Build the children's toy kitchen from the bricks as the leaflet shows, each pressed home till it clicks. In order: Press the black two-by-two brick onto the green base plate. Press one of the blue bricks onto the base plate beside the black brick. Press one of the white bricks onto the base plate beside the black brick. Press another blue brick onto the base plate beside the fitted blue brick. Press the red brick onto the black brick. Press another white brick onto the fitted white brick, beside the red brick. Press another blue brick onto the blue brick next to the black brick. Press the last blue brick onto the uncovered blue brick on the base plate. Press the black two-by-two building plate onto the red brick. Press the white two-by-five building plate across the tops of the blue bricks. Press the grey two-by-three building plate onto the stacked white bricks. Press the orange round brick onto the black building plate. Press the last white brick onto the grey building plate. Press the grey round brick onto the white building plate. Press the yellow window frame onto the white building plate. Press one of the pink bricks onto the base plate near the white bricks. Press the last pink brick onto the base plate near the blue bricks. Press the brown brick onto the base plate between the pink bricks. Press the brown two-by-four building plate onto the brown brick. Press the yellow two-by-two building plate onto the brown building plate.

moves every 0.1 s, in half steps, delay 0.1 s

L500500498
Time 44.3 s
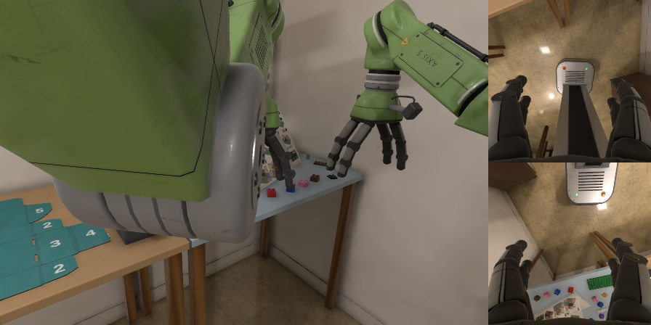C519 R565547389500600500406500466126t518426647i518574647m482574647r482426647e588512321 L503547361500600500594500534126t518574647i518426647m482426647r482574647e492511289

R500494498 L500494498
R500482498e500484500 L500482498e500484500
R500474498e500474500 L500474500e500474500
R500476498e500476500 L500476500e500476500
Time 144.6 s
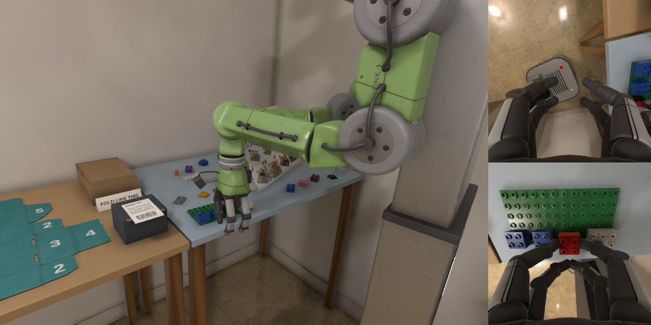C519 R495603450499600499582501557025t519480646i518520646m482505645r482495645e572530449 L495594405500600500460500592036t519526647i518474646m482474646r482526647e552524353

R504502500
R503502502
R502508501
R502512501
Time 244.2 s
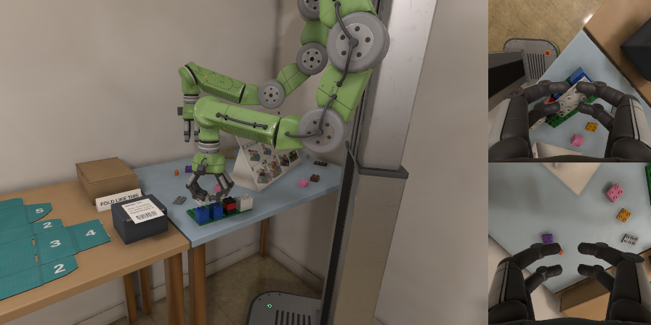C519 R452577525500600500511500401022t519481631i518519630m482519631r482481631e527527511 L479598440500600500402500519009t518516628i518490627m482479631r482520631e546532402

L503512501500500500500
hold
L502500499
hold
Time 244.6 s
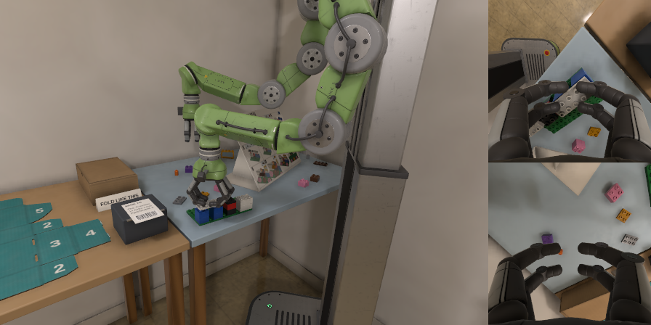C519 R452577525500600500511500401022t519481631i518519630m482519631r482481631e527527511 L479601440500600500402500519009t518516628i518490627m482479631r482520631e546533402

hold
hold
hold
hold
R502498499
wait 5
L499500498
L496500500
hold
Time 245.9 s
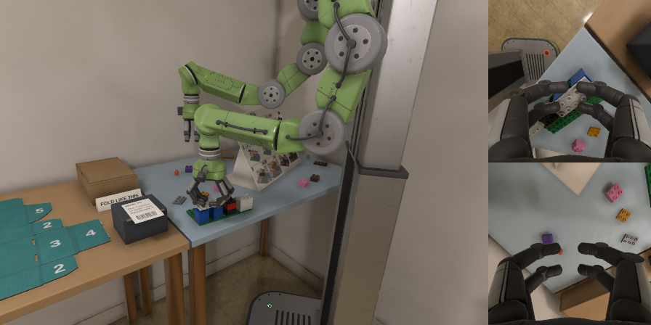C519 R452576525500600500511500401022t519481631i518519630m482519631r482481631e527527511 L479601440500600500402500519009t518516628i518490627m482479631r482520631e546533402

L500500500
L502504499
L502506499
hold
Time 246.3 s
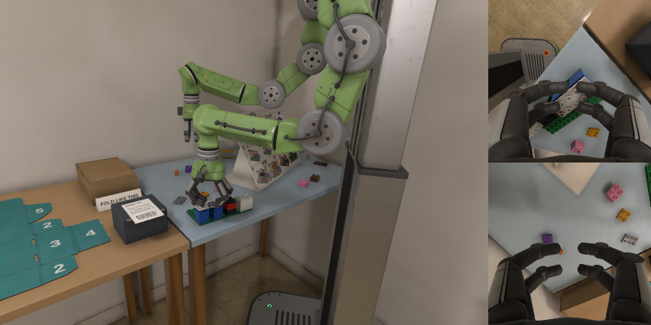C519 R452576525500600500511500401022t519481631i518519630m482519631r482481631e527527511 L478602440500600500402500519009t518516628i518490627m482479631r482520631e545533403

L501500502r500490496
L500500500
L501502497
hold
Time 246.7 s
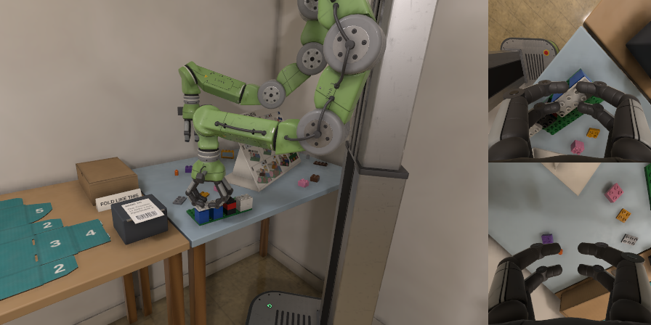C519 R452576525500600500511500401022t519481631i518519630m482519631r482481631e527527511 L478602440500600500402500519009t518516628i518490627m482479631r482520631e545533403

L505502497
L504502500
hold
L502508499r500491496
